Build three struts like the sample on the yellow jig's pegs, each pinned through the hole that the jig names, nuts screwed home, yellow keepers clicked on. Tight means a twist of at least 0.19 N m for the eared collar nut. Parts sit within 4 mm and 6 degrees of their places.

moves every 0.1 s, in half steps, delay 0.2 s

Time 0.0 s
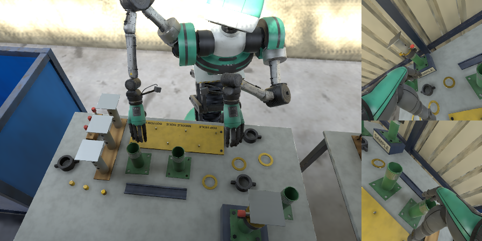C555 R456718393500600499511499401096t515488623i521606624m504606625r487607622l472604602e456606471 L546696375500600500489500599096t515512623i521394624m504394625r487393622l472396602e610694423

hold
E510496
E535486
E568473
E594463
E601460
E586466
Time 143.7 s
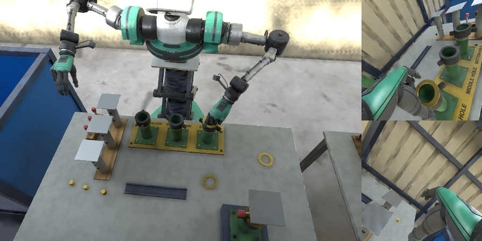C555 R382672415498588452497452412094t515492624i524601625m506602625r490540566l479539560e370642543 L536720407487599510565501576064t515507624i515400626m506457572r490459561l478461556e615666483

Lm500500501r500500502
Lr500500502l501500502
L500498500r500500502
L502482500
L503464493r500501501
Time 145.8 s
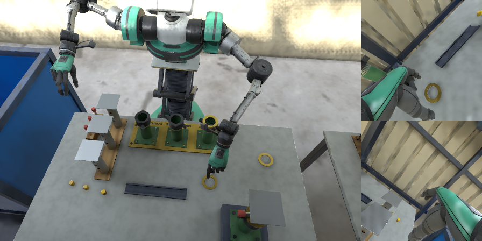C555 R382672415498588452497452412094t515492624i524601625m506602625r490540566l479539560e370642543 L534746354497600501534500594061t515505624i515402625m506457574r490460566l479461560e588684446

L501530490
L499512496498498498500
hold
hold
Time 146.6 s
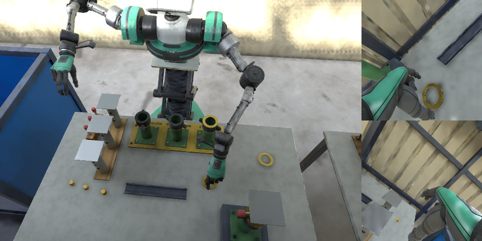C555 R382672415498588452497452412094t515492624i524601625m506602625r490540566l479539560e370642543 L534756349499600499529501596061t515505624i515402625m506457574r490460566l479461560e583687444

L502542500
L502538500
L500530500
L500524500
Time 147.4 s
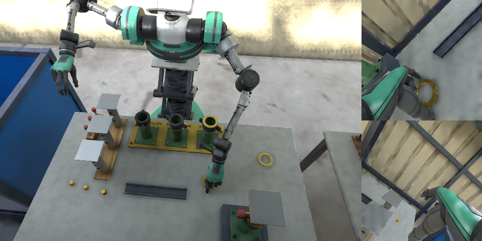C555 R382671415498588452497452412094t515492624i524601625m506602625r490540566l479539560e370642543 L534767349499600499529501596062t514506624i515402625m506457574r490460566l479461560e579692444

Lt502499501
hold
Lt502498501
L503508504
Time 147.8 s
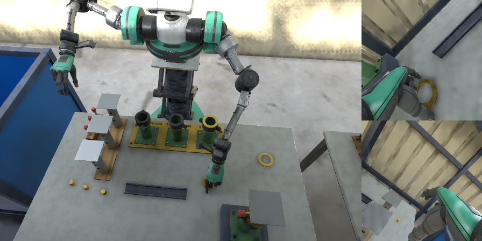C555 R382672415498588452497452412094t515492624i524601625m506602625r490540566l479539560e370642543 L534767349500600499529501596061t514505625i515402625m506457574r490460566l479461560e579692443

Lt501495500i500505500
L502508502t501496500
hold
Lt501498501i500503501
Lt501483502i501516501m500500498r500500499l500500499
Lt502470501i502528500m500500497r500500497l500500497
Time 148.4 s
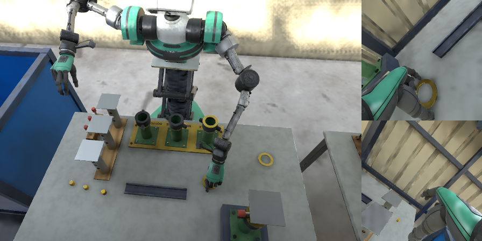C555 R382672415498588452497452412094t515492624i524601625m506602625r490540566l479539560e370642543 L534767349500600499529501596059t514505624i515406625m506457574r490460566l479461560e579692444

Lt503461498i503536496m500500497
Lt502471499i502523497m500500497r500500497l501500497
Lt502481500i501514499m500500497r500500497l501499498
Lt502495500i500501500m500500497l501499498
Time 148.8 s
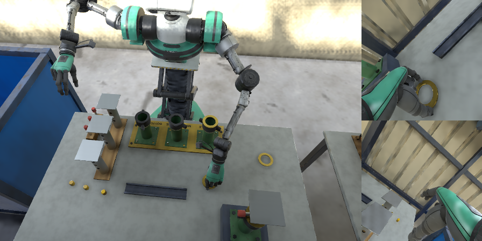C555 R382671416498588452497452412094t515492624i524601625m506602625r490540566l479539560e370642543 L534766349499600498529502596041t514494625i516420626m506457571r490460563l479461557e579692444

Lt501504500i499493500m500500497r500500497l500500498
Li499492500l500500498
Lt501504500i499490500m501500500r500499500l501500500
Lt501505500i499485500m500500504r500500502l500501503
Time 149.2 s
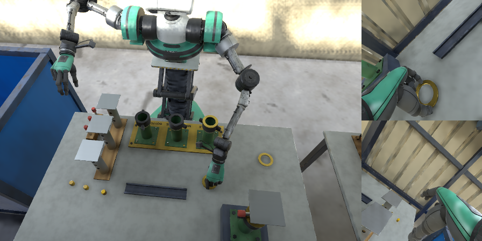C555 R382671416498588452497452412094t515492624i524601625m506602625r490540566l479539560e370642543 L534766349499600498529502596044t514497625i515420626m506456567r490460560l479460554e579692444

Lt501507499i500483499m500500506r500499505l500501504
Li500484499m500500506
Li500488498r500500504l500500502
Li501491499l500500502
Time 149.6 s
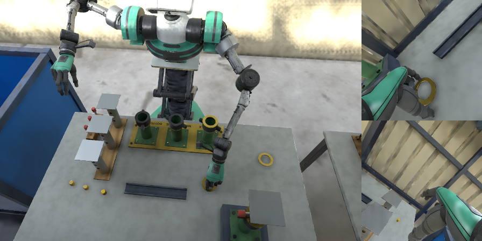C555 R382671415498588452497452412094t515492624i524601625m506602625r490540566l479539560e370642543 L534767349499600497529503596057t515503625i514406626m506457573r490459563l479461558e580692444

Lt500501500i501494499
hold
hold
L501508504i501501500
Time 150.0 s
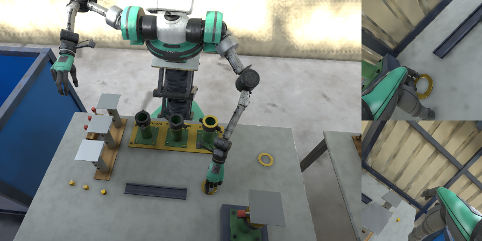C555 R382671415498588452497452412094t515492624i524601625m506602625r490540566l479539560e370642543 L534767349499600498529502596063t515505624i515397625m507457574r490460566l479461559e579692444

Lt500498500i501501500
Lt500495500i500505501
hold
hold
hold
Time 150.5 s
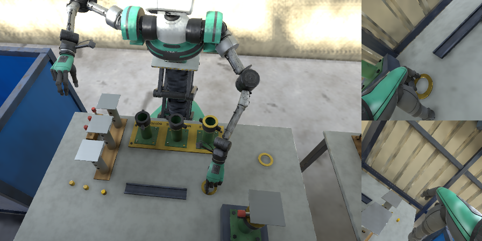C555 R382671415498588452497452412094t515492624i524601625m506602625r490540566l479539560e370642543 L534767349499600497529503596060t515503624i515400625m507457574r490460566l479461559e579692444

hold
Lt500496500i501501500
Lt501483501i501514503m500500498r500500498l500500498
Lt501468498i501529502m500500497r500500497l501500497
Lt502458494i502541499m500500497
L503512506t502470494i503538498m500500497r500500497l501499497
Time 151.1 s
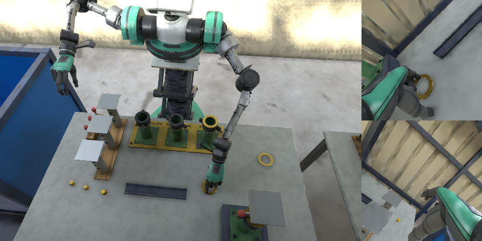C555 R382671415498588452497452412094t515492624i524601625m506602625r490540566l479539560e370642543 L534767349499600497529503596047t515493625i515405627m507457573r490460565l478461559e579692444

Lt501482495i503527497m500500497r500500497
Lt500502500i501499499m500500497l500500498
Lt498543504i498461498m499500504r500500502l500501504
Lt498546503i498454496m500500502
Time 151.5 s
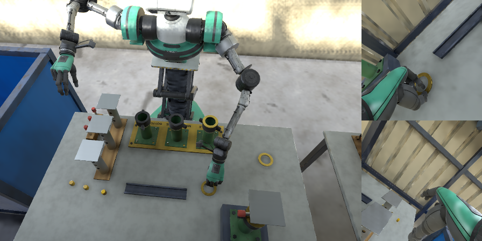C555 R382672415498588452497452412094t515492624i524601625m506602625r490540566l479539560e370642543 L534767349499600497529503596000t517459620i517441626m507457569r491460561l479460555e580692444

Lt499532502i498453494m500500502r500501503
Lt500516498i500487497m500500502r500500502
Lt501506499i500506502m500500503r500500502
Lt501508499i500510504
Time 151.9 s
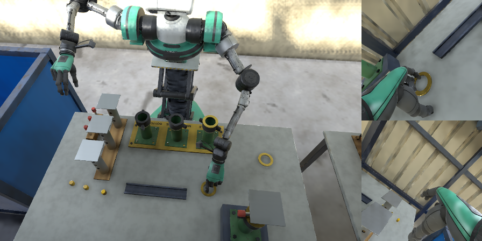C555 R382672415498588452497452412094t515492624i524601625m506602625r490540566l479539560e370642543 L534767349499600499529502596060t515501625i515394622m506457571r491460564l479461559e579692444

Lt500507499i500506503
Lt499501500i500507503
Lt499497501i501507503
Li500508503
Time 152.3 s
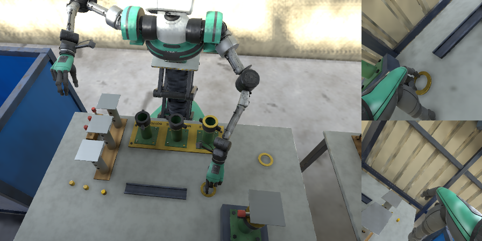C555 R382671415498588452497452412094t515492624i524601625m506602625r490540566l479539560e370642543 L534767349499600498529502596067t516508623i515397624m506457574r491460565l479461559e579692444

Li501509502
Li501509502
Li501509502
Lt500498500i500502500
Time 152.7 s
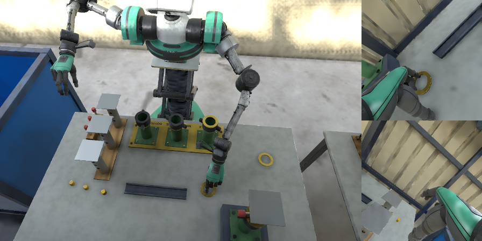C555 R382671415498588452497452412094t515492624i524601625m506602625r490540566l479539560e370642543 L534767349499600497529503596063t515506624i515399625m506457574r491460565l479461559e579692444

Li500497499
Lt500495500i499500499
Lt500494501i500502500
Lt501477501i501519501m500500498r499499499l500499498
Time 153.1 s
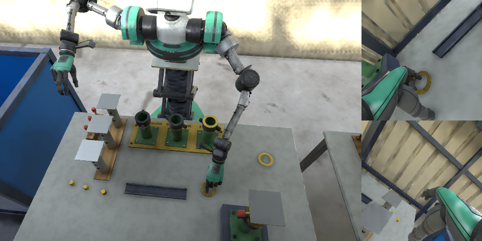C555 R382672415498588452497452412094t515492624i524601625m506602625r490540566l479539560e370642543 L534767349499600499529501596059t515505624i515405626m506457574r491460565l479461559e579692444

Lt502461498i502535498m500500497r500500497l500500497
Lt502457496i502539496m500500497l501500497
Lt502472496i502523495m500500497r500500497l501500497
Lt499525500i498472500m500500502r500500502l500500502
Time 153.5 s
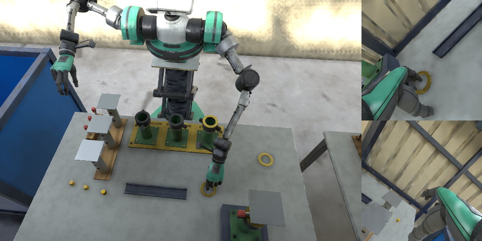C555 R382671415498588452497452412094t515492624i524601625m506602625r490540566l479539560e370642543 L534767349499600499529501596025t516483625i516429626m506457572r490460564l479461557e579692444

Lt498542501i498462502r499499503l500500502
Lt498547499i498462500m500500502l500501502
Lt499534495i500485499m500500502r500500502l500500502
Lt500502497i500505495
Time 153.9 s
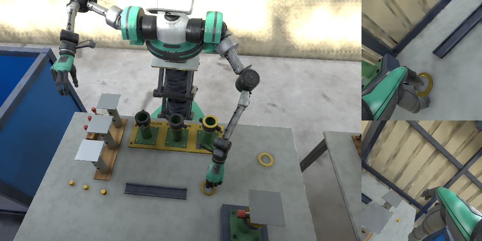C555 R382671415498588452497452412094t515492624i524601625m506602625r490540566l479539560e370642543 L534767349499600499529501596044t515493625i515411626m506457573r490460565l479461558e579692444

Lt500485498i500509497
Lt500487503i500509496
Lt500489502i500506493
Lt501490496i500505492
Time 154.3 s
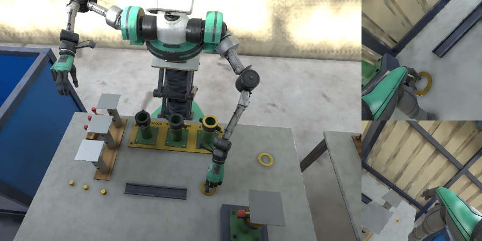C555 R382671415498588452497452412094t515492624i524601625m506602625r490540566l479539560e370642543 L534768349500600499529501596054t515503621i515412622m506457575r490460566l479461560e579692444

Lt500491493i500505492
Lt500493493i500504492
Lt500495491i501505494
Lt500494491i501505496
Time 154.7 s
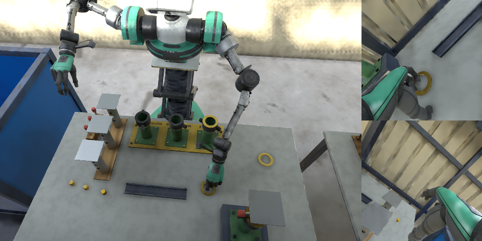C555 R382672415498588452497452412094t515492624i524601625m506602625r490540566l479539560e370642543 L534768350500600499529501596040t515492618i515418613m506457575r490460566l479461560e579692444

Li501505499
Lt501495495i501505500
Lt501495497i501505500
Lt501495498i500505500
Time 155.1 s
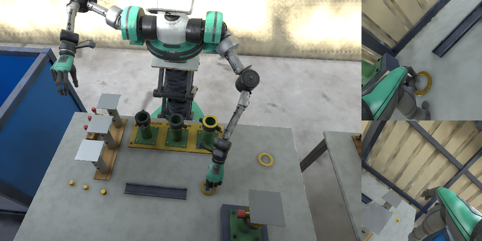C555 R382671415498588452497452412094t515492624i524601625m506602625r490540566l479539560e370642543 L534768349499600499529501596030t515486608i516425608m506457575r490460566l479461560e579692444

Lt500495499i500505500
Lt500496500i500505500
Lt501496500i501505500
Li501505500
